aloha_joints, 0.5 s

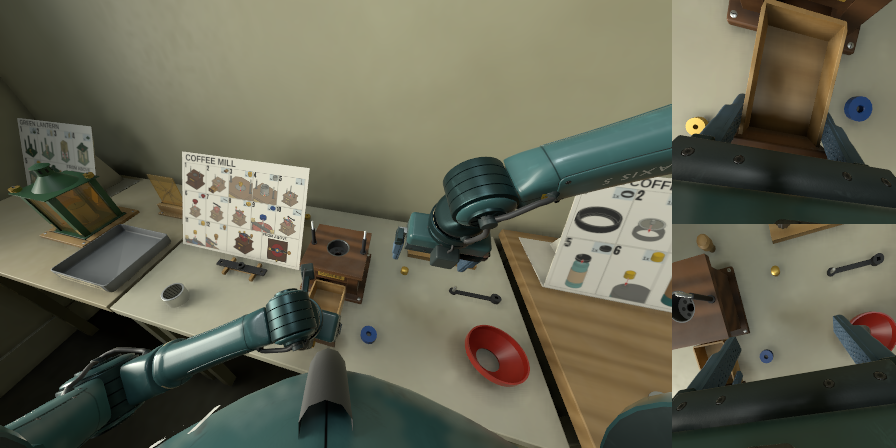R joints -45 140 45 133 -94 63 103, 388 -189 220, 33 -11 -94, -29 -96 1, 110. L joints 31 23 -66 126 -160 100 57, 348 31 55, 38 -12 -92, -30 -95 0, 81. Torso joints 418. Base. Head -2 41. Camera 114 -2 554, 75 -2 -66, -3 -100 0
[0.545, 0.404, -1.160, 2.191, -2.794, 1.744, 0.999, 0.74, -0.778, 2.448, 0.791, 2.330, -1.638, 1.100, 1.795, 1.00, 0.418, 0.000, 0.000, 0.000, -0.031, 0.719]

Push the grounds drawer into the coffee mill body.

[0.563, 0.436, -1.181, 2.169, -2.772, 1.675, 1.015, 0.65, -0.777, 2.447, 0.792, 2.330, -1.635, 1.100, 1.792, 1.00, 0.417, 0.000, 0.000, 0.000, -0.030, 0.719]
